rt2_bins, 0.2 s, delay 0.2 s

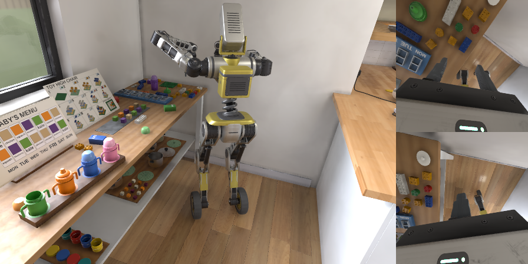R 514 -48 185, 0 0 -100, -12 -99 0, 0. L 423 178 192, 18 -3 -98, -17 -99 0, 67. Base. Camera -1428 478 734, 86 -17 -48, -18 -98 4

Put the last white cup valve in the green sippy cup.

0 128 128 128 128 128 128 255 128 128 128 128 128 128 99 127 128 128
